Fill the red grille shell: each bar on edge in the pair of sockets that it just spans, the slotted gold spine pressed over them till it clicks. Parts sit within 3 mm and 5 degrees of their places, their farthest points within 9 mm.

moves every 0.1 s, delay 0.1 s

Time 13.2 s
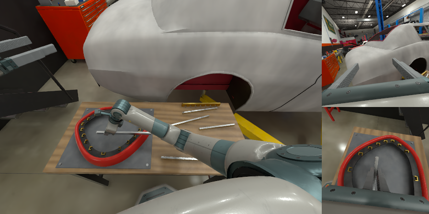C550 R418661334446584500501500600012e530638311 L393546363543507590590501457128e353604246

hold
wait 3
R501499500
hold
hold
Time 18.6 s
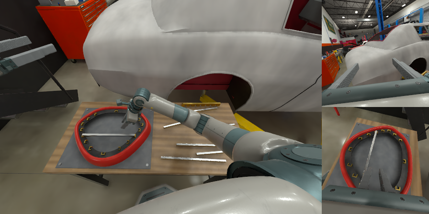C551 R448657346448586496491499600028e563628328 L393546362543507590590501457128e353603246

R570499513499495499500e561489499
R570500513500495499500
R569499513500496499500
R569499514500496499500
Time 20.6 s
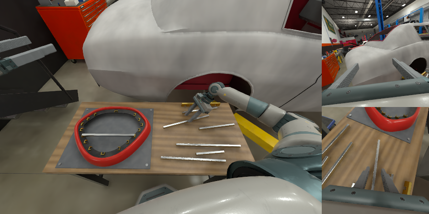C551 R544670366454588487472500596044e630603310 L393546363543507590590501457128e352603246

hold
hold
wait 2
R499499500
hold
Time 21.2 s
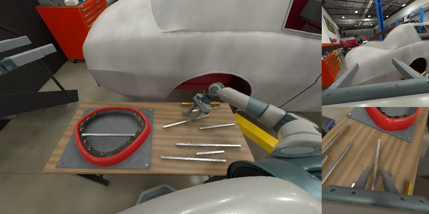C551 R544671366454588487472500596044e630603310 L393546363543507590590501457128e352603246

R499499499
hold
hold
R500508499
R500516499499499500500
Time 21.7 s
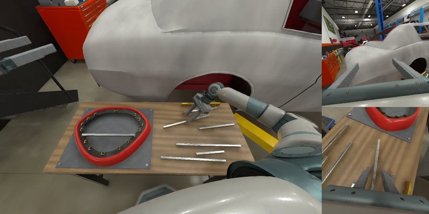C550 R544671366454588487472500596044e629604310 L393546363543507590590501457128e352603246

R500523499
R499523499
R500519499
R500514498
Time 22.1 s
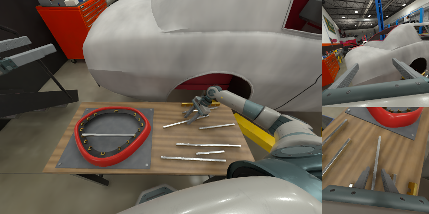C551 R544679366454588485471501596044e627607309 L393546363543507590590501457128e352603246

hold
R500503499
hold
R500499500501500500460
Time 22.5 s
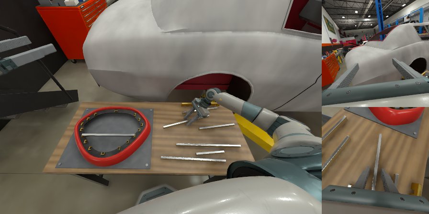C550 R544681366454588486471501596044e626608309 L393546363543507590590501457128e352603246

R500499500501500500460
R501499499500500500473
hold
R500499499500500500500
R500499499
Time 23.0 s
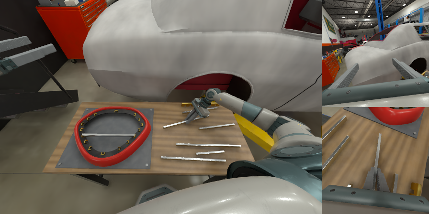C551 R544681366454588486471500596012e627608309 L393546363543507590590501457128e352603246

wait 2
R500485499
R499471499
R493453500
R484444499500501500500
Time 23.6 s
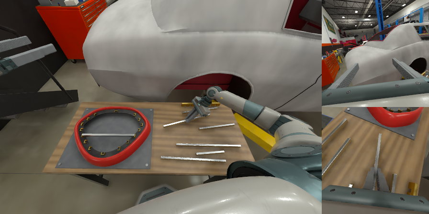C551 R543674366454588486471500596012e628605310 L393546363543507590590501457128e352603246

R468447498500502500500
R453456498500503500500
R439471497500504501500e464517524
R433482499500505501500
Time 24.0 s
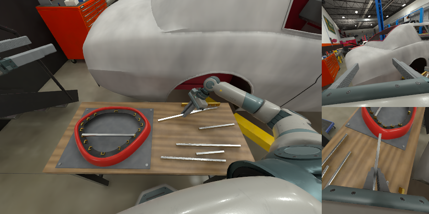C550 R530658366454588488475500597012e623604317 L393546363542507590590501457128e352603246

R430491498500505501500
R430495498500505501500
R430497498500505501500
R430497498500505501500
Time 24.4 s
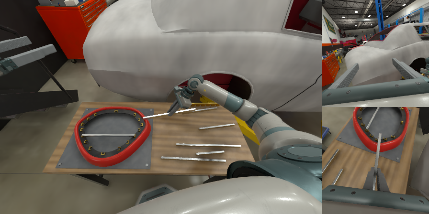C551 R509657366453588490480500598012e611611322 L393546363543507590590501457128e352604245

R430498498500505500500
R430498498501505500500
R430498498501505501500
R430498498501505501500e436513513
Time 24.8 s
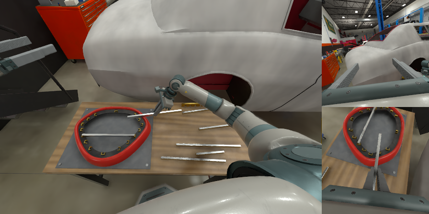C551 R485657365453588493486501599012e592617329 L393546362542507590590501457128e352604245

R430498498500505501500
R430498498500505501500
R431498498500505501500
R431498498501505501500
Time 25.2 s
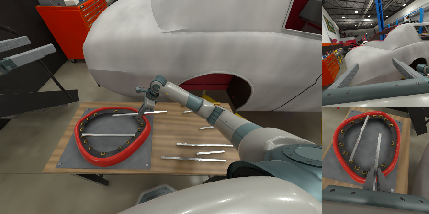C551 R461657365452588495491501600012e571620334 L393546362542507590590501457128e353603245

R431498498501505500500
R431498498501505500500e433496500
R432500498500505500500
R435504498500504501500
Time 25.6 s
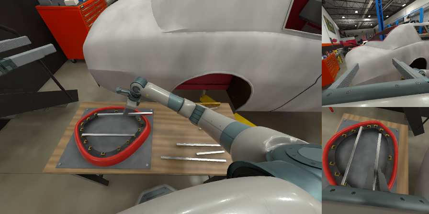C551 R438657364453588498497500600012e549619335 L393546362542507590590501457128e353603245

R446510498501503501500
R459515499
R477512499
R491507500
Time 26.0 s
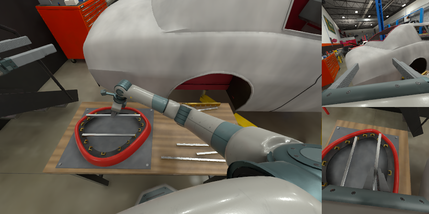C551 R419661364452588500500500600012e531617333 L393546362543507590590501457128e353603245

hold
hold
hold
hold
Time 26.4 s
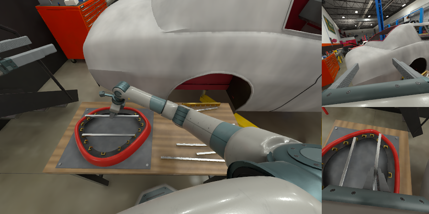C551 R418662364452588501501500600012e528618333 L393546362543507590590501457128e353604245

hold
hold
R503498499
hold
hold
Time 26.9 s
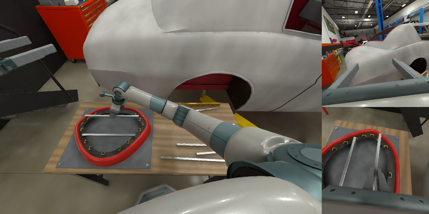C551 R418662364452588501501500600012e529618333 L393546362543507590590501457128e353603245

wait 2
R501502499
R501505499
R502509498
R502509499
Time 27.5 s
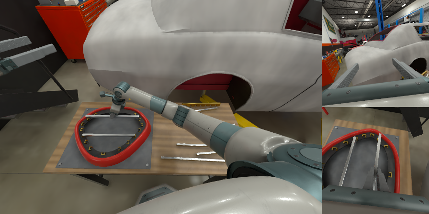C551 R418663364452588500501500600012e529618332 L393546362543507590590501457128e353603245

R502509499
R501508500
R501507499
R501506499
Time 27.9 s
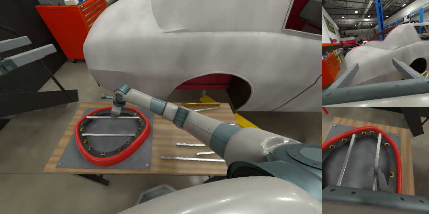C551 R418667364452588500501500600012e529619331 L393546362543507590590501457128e353603245

R501505499
R502504499
hold
hold
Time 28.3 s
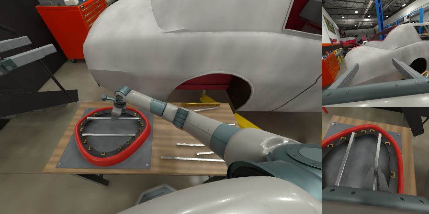C551 R418669364452588500501500600012e529620331 L393546362543507590590501457128e353603245

hold
hold
R501499499500500500516
hold
hold
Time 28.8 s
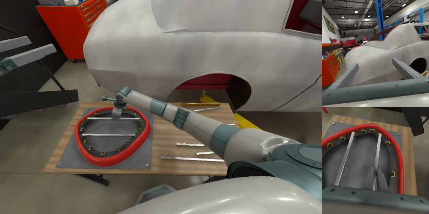C551 R418670364452588500501500600015e529620331 L393546362543507590590501457128e353604245

hold
R502497499
R504485499
R509471497e504495506
R525465493e519499507
